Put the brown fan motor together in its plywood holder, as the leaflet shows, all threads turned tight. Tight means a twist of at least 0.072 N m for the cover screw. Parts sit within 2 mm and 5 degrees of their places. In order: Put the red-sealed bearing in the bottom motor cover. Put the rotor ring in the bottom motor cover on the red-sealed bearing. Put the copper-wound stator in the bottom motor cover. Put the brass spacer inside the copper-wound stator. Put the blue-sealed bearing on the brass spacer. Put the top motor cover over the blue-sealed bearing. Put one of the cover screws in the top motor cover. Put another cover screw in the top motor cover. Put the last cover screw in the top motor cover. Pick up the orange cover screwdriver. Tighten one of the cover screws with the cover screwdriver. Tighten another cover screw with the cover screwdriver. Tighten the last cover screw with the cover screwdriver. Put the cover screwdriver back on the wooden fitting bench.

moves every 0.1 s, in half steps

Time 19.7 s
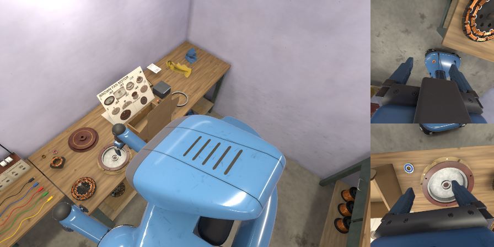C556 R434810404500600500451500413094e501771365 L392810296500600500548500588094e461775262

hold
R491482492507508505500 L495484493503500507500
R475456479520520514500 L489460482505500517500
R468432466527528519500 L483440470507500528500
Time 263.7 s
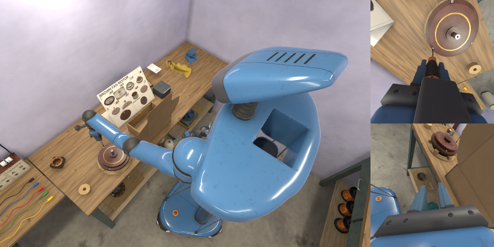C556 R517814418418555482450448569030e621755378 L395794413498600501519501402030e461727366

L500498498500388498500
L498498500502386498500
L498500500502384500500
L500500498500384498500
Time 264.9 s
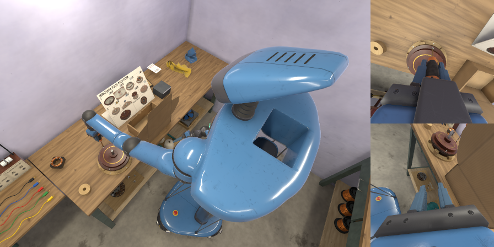C556 R517814418418555482450448569030e621755378 L396794412499600501533500594030e461728366

L502498500502384500500
L502498500502386500500
L502500500502386498500
L502498500502386498500
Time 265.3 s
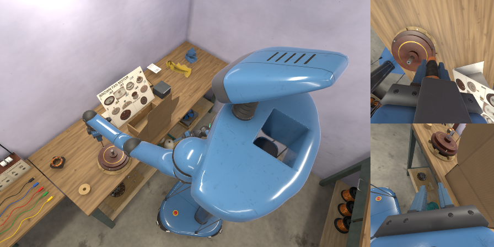C556 R517814418418555482450448569030e621755378 L396794413499600501449498586030e462728366

L500498500502386498500
L500500502502384498500
L500500502502392498500
L502508500500434500500
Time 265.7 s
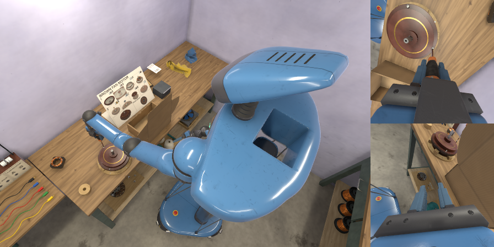C556 R517814418418555482450448569030e621755378 L396795413499600502403498523030e462728366

L502516498500486500500
L500512500500546500500
L500506498498592502500
L500506498498614502500
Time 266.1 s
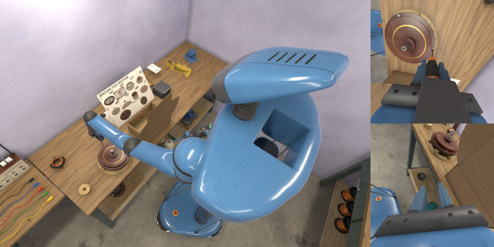C556 R517814418418555482450448569030e621755378 L396796413498600502421498561030e461728366

L498506498498618502500
L498506498498618502500
L498506498498618502500
L498506498498618502500
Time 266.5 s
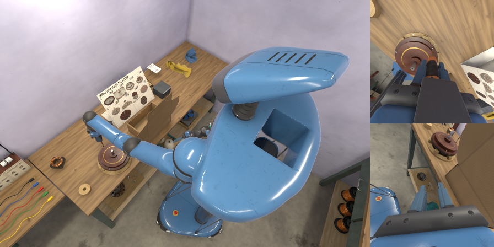C556 R517814418418555482450448569030e621755378 L396796413499600502497498600030e461728366

L498506498498618502500
L498506500498620502500
L498506500498620502500
L498506500498618502500
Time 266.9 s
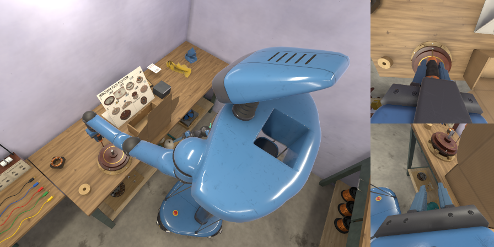C556 R517814418418555482450448569030e621755378 L396796412499600501576500565030e461727366

L498506500500618502500
L498506502500618502500
L500506502500618502500
L500506502500618502500
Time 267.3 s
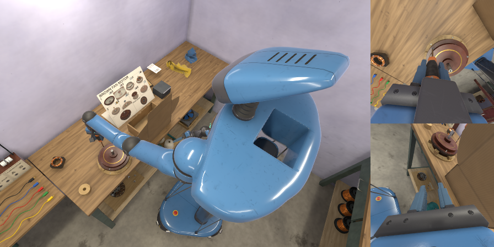C556 R517814418418555482450448569030e621755378 L395796412499600501598501483030e460726366

L500506502500620502500
L500506502498620502500
L502506502500618502500
L502506502500618502500
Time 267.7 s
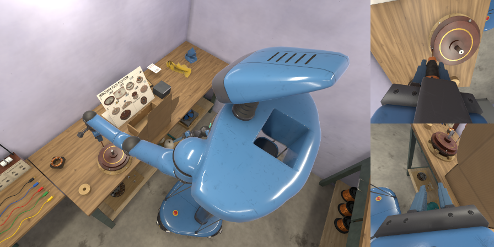C556 R517814418418555482450448569030e621755378 L395796413498600501549502413030e461726367

L502506502500618502500
L502506502498618500500
L502506500498612500500
L502506500500570500500
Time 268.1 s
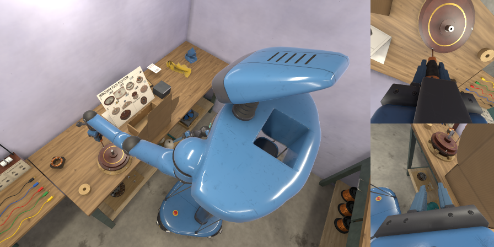C556 R517814418418555482450448569030e621755378 L396796413498600501470500405030e461726367

hold
hold
hold
L500496500500494498500
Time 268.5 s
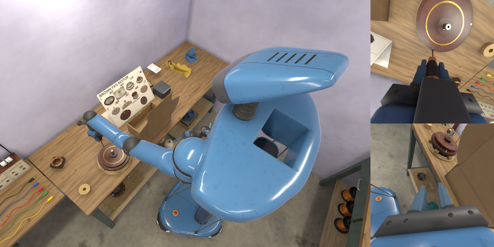C556 R517814418418555482450448569030e621755378 L396796413498600501466500406030e461727367

L500488500500478498500
L500488500502440498500
L500492498502404500500
L502496498500390498500
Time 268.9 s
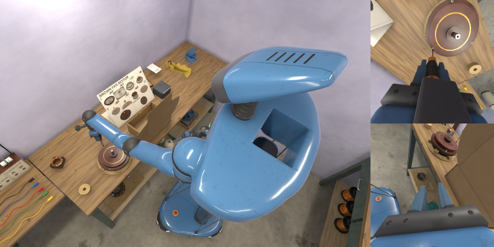C556 R517814418418555482450448569030e621755378 L395795413498600501519501402030e461728366

L500498500500386498500
L498498500502386498500
L498500498502386500500
L500500498500386498500
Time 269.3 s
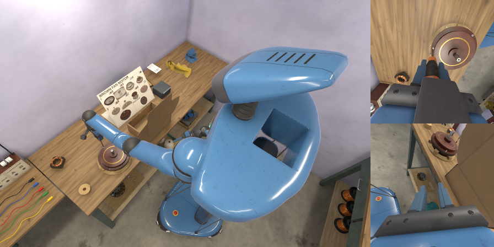C556 R517814418418555482450448569030e621755378 L395795413498600501587502451030e461727366

L502500498500386498500
L500498498502386498500
L502498498502386498500
L502498498502384498500
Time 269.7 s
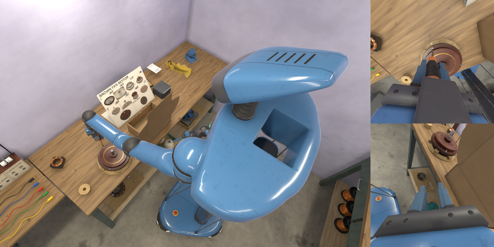C556 R517814418418555482450448569030e621755378 L395795413499600501594501535030e461727366

L502500500500384498500
L500500500500386498500
L500498500502386500500
L502498498502386500500
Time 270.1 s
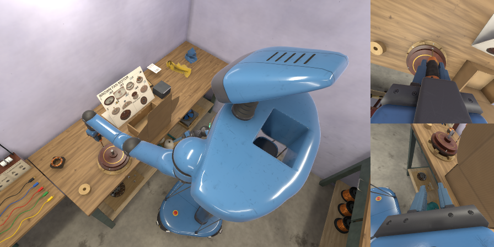C556 R517814418418555482450448569030e621755378 L396795412498600501533499594030e461728366

L502498498502386498500
L502498500502384498500
L502498500502384498500
L502500502502386498500
